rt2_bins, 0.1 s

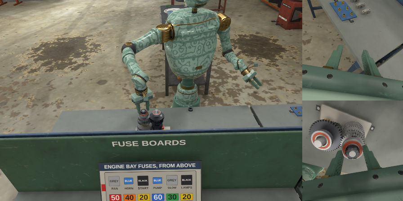R 448 -560 232, 1 0 -100, 16 -99 0, 45. L 430 333 127, 74 36 -57, 45 -89 2, 45. Base. Camera 1369 -845 1018, -75 27 -60, 38 93 -5

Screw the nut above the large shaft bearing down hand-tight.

0 128 128 128 128 128 134 150 128 128 128 128 128 128 151 128 128 128
